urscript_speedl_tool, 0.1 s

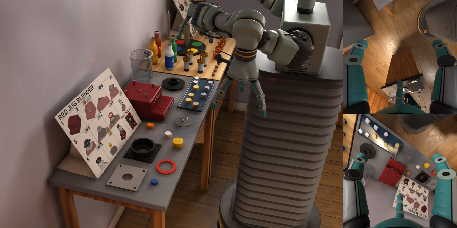R 111 684 1638, 0 100 0, -25 0 -97, 142, tips 0 -82 147, 71 41 147, -71 41 147. L 205 635 1008, 0 100 0, 25 0 97, 142, tips 0 82 147, 71 -41 147, -71 -41 147. Base. Camera 1084, 0 56 83, 100 0 0

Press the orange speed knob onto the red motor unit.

speedl(in_tool([-0.026, 0.000, 0.010, 0.00, 0.00, 0.00]), a=5) # right
rq_move(0) # right
set_thumb([0.000, 0.000, 0.000]) # right
set_index([0.000, 0.000, 0.000]) # right
set_middle([0.000, 0.000, 0.000]) # right
speedl(in_tool([0.027, 0.000, 0.005, 0.00, 0.00, 0.00]), a=5) # left
rq_move(0) # left
set_thumb([0.000, 0.000, 0.000]) # left
set_index([0.000, 0.000, 0.000]) # left
set_middle([0.000, 0.000, 0.000]) # left
set_base([0.194, -0.001, 0.02])
